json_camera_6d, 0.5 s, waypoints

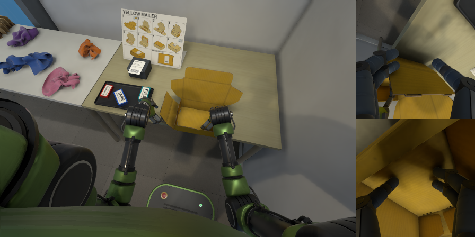R 165 26 885, -22 37 90, -61 67 -42, 55, tips 0 -37 146, 12 36 147, -12 35 147. L -104 -28 833, 31 18 93, -31 -91 28, 55, tips 0 37 146, 12 -36 147, -12 -34 147. Base. Camera 806, 0 -49 -87
{"right": {"position": [0.165, 0.026, 0.885], "rotation": [0.762, 0.643, -0.079, -0.610, 0.671, -0.420], "gripper": 0.055, "thumb": [0.000, -0.037, 0.146], "index": [0.012, 0.036, 0.147], "middle": [-0.012, 0.035, 0.147]}, "left": {"position": [-0.104, -0.028, 0.833], "rotation": [-0.898, 0.378, 0.224, -0.313, -0.908, 0.279], "gripper": 0.055, "thumb": [0.000, 0.037, 0.146], "index": [0.012, -0.036, 0.147], "middle": [-0.012, -0.034, 0.147]}, "base": [0.000, 0.000, 0.000]}

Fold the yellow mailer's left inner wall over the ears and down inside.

{"right": {"position": [0.165, 0.030, 0.892], "rotation": [0.760, 0.644, -0.081, -0.613, 0.670, -0.420], "gripper": 0.058, "thumb": [0.000, -0.039, 0.146], "index": [0.012, 0.037, 0.148], "middle": [-0.012, 0.035, 0.147]}, "left": {"position": [-0.068, -0.032, 0.835], "rotation": [-0.768, 0.518, 0.377, -0.232, -0.773, 0.590], "gripper": 0.055, "thumb": [0.000, 0.037, 0.146], "index": [0.012, -0.035, 0.147], "middle": [-0.012, -0.035, 0.146]}, "base": [0.000, 0.000, 0.000]}
